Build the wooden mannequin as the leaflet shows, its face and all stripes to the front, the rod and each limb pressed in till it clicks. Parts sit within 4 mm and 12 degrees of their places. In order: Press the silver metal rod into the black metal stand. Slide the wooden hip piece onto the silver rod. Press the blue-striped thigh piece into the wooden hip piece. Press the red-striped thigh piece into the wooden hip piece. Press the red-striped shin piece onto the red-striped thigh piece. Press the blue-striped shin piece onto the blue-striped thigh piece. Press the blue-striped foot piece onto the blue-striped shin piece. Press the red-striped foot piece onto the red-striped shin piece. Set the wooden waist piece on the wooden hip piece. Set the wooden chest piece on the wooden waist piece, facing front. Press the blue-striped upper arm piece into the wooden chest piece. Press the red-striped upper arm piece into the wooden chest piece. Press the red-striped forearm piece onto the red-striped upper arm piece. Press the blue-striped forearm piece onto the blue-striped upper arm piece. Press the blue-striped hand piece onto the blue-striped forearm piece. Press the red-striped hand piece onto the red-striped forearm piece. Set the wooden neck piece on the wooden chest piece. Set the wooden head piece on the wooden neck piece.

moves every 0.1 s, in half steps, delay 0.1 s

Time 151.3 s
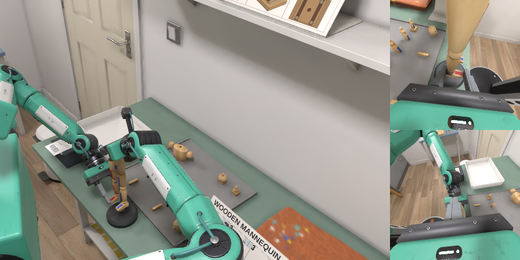C536 R442677466444557561574500567000e515645349 L443733463554561442426501432042e336663532

L498502496
hold
hold
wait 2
R498498496 L497502499501500502514
hold
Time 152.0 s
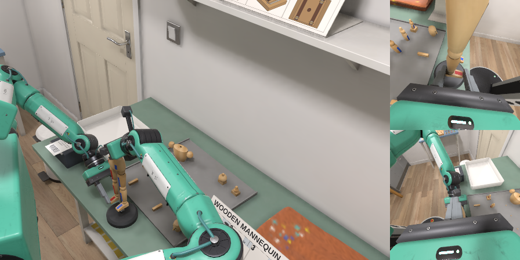C536 R442677466444557561574500567000e514645349 L443733463554561442426501432042e336663532

hold
hold
hold
hold
R505492491504500503500 L487498510
R508486485504500505500 L474498525
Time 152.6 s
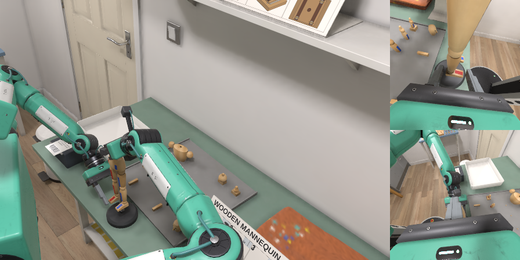C536 R442676466444557561574500567000e515646348 L443733463553561442426500432056e335662532

R509484482504500505500 L471498536503500501500
R508486485504500503500 L477496540506500504500
R509490487504500503500 L500494542507500506500
R509490487504500503500 L523492544509502509500
R513488485504500505500 L552490544512502512500
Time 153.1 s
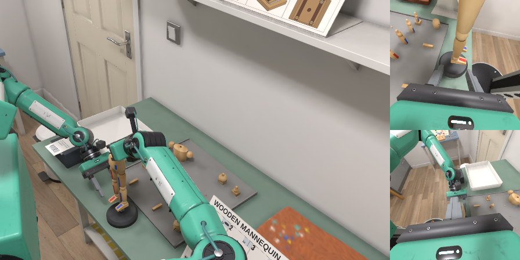C536 R445673463443553563574500567000e516648344 L438733473552564444426501432056e328659529

R514484482504500505500 L574488545518500514467
R517484479504500505500 L590490541520500515500e598518534
R516486477506500504500 L596492539520500515500e612510531
R515488475507500506500 L598494534520500515500
R515490475507500506500 L599494531520500515500
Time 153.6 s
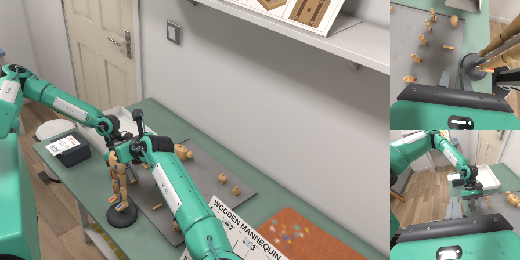C536 R449670459441548565574500567000e518652338 L457731484543578454426501433023e348663536

R518490476505500506500 L599494526518500516500
R518494476504500505500 L600494526518500516500
R518498476506500504500 L600494526520502515500
R516500477507500506500 L601492523520502515500e628488486
R515504475505500506500 L601492523520500515500e627484478
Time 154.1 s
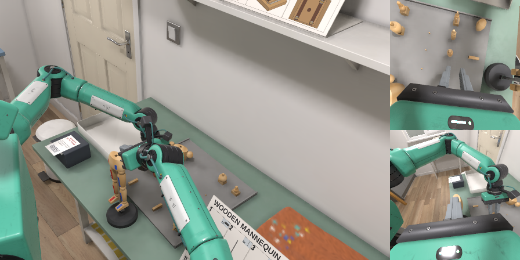C536 R454669454439542567574500567000e519659330 L484730493530589467425501434023e380664538

R518504476506500504500 L601492523520500515500e627482469
R516508477506500504500 L599490522520500515500
R514508478507500506500 L599488522520500515500
R514510478505500506500 L599488522518500516500
R517510479504500505500 L599490522518502516500
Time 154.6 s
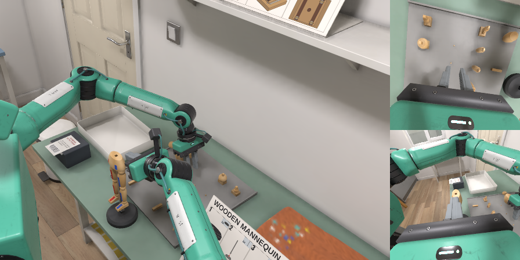C536 R459671448437534570574500567000e519669320 L513727500515598484424501435023e418659526

R515512480504498505500 L596490521518502514500
R513512481506500504500 L587496521517500512500
R508508485506500504500e495526480 L570504518516500510500
R506506489504500503500 L551512514512502507500
R505506491502500504500 L528522509509502505500
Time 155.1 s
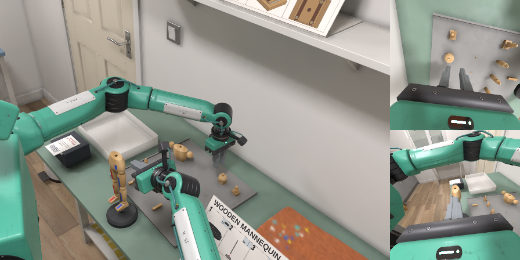C536 R463674444436529571574500567000e518675315 L534726504503600496424500435023e439659510

R505506491502500504500 L511526506505500502500
L501520502
hold
R497498499
hold
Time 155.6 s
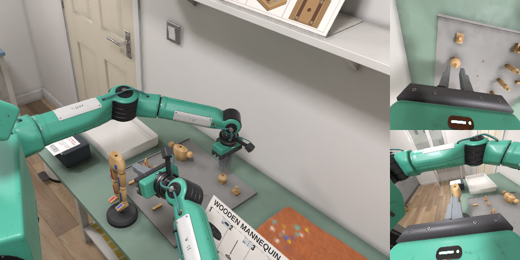C536 R464675442435527571574501567000e517678313 L538731506500600501423501436023e445661504

hold
hold
hold
L498498501
R497498499
L497498499
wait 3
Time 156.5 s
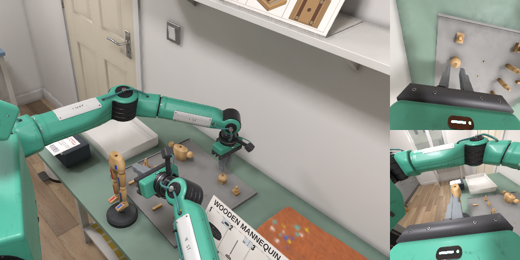C536 R464675442435527571574501567000e517678313 L538731506501600501423501436023e445662504

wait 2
L497512499
L495526498
L495536498
L497536499
L497530499
R497498499 L497522499
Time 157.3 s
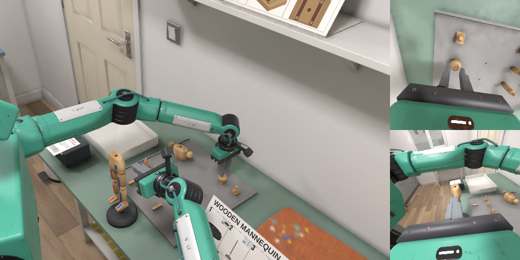C536 R464675442435527571574501567000e517678313 L538739506501600500423501436023e446666503

hold
L497502499
L497498499500502500477
hold
hold
